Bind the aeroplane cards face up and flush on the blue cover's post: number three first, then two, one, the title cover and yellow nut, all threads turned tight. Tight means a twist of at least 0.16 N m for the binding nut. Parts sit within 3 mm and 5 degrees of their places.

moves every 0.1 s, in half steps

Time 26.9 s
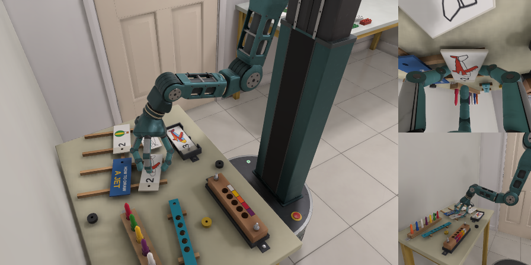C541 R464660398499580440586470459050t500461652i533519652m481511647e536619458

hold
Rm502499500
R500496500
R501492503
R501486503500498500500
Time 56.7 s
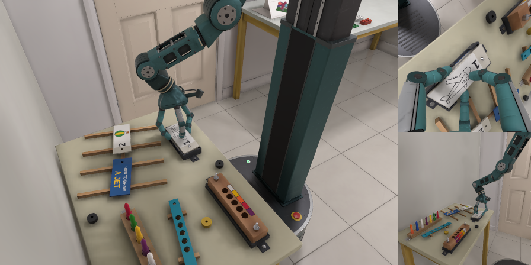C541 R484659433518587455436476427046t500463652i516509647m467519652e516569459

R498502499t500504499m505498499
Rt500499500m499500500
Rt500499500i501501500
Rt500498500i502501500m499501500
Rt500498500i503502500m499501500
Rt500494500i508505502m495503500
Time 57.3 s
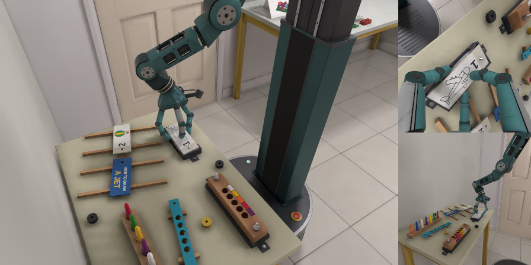C541 R484659433518587455436476427051t500460652i518510647m464521652e516569459

Rt500487500i520512504m489506500
Rt500480500i525515504m485508500
Rt500488500i521512503m491505500
Rt500497500i513507501m497502500
Ri506504501
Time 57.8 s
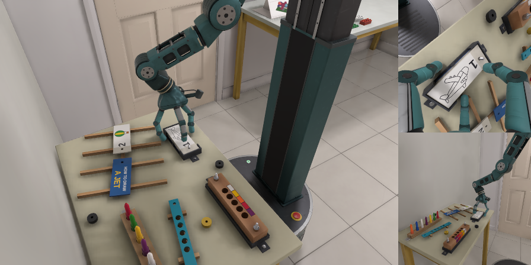C541 R484660433518587455436476427092t500443652i544525652m452528652e516569459

Rt500503501
hold
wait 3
R500498500
hold
R500496500
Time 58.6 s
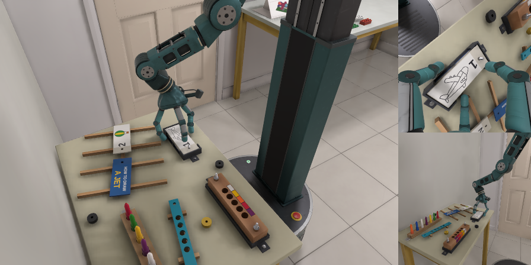C541 R484659433518587455436476427092t500446653i547527652m452528652e516569459

R500490500
R500482500
R500476500
R502472501
R502472501
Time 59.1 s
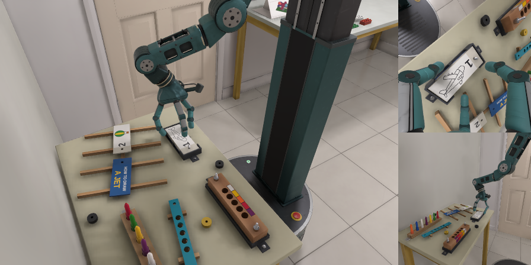C541 R484653433518587455436476427092t500446653i547527652m452528652e520571460

R500482500
hold
hold
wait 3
R499500497500504500500t500501500i498499500m502499501
R498502495499510497500t500505499i493496499m508495500
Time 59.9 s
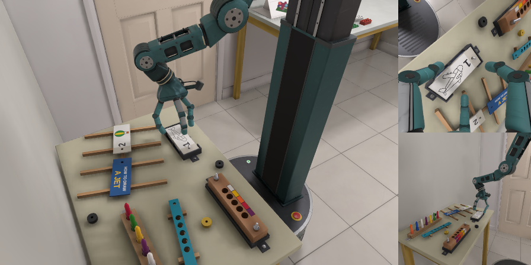C541 R484652433518587454435476428092t500446653i546527652m453527652e521572461

R498502490500518496500t500504500i496498500m505497500
R497502485503526495500t500504500i496498500m504498500
R496504482504530493500t500509499i490494499m510494499
R494502481502532492500t500501500i499500500m501500500
R493500483502532492500t500506499i492496499m508495499
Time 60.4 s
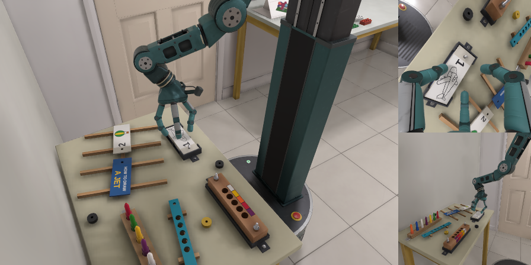C541 R482653429511587453418481445071t500455652i537521652m463522652e520571460

R492498482502532492500t500498501i503502501m497502501
R489498478502532492500
R487496477501532494500
R485492476502532492500m498501500
R484492475502532492500
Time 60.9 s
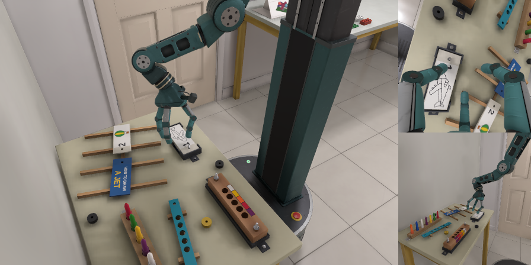C541 R479652423503588452404489473076t500453653i540523653m460523653e518570460

R482490474500532491500
R482488474500530491500
R481486476500530491500
R481486476501532489500
R481486476501532489500
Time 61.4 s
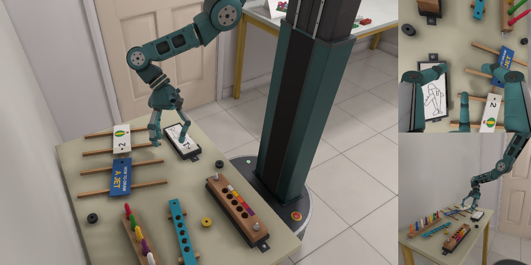C541 R474648416497589454400498503076t500453653i540523653m460523653e516569458

R481484476499530488500
R480482478500530487500
R477480479500530487500
R477478479500528487500
R479478480500528487500
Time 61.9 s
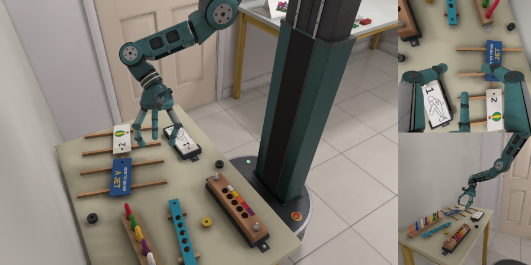C541 R468643410495590456406510531076t500453653i540523653m460523653e513567457

R477476479500530487500
R477474479500530484500
R475472480500528484500
R475470480499528486500
R475468480499528486500
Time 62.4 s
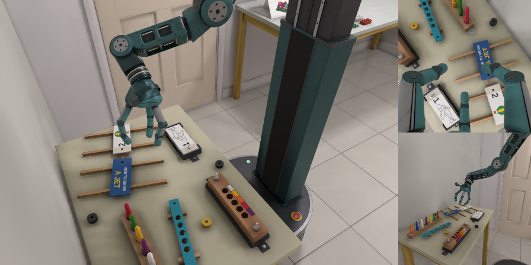C541 R461636404496590458420523556076t500453653i540523653m460523653e509565456

R474468481500528484500
R472466480500528484500
R472466480497528485500
R473466483497528485500
R472464485498528483500
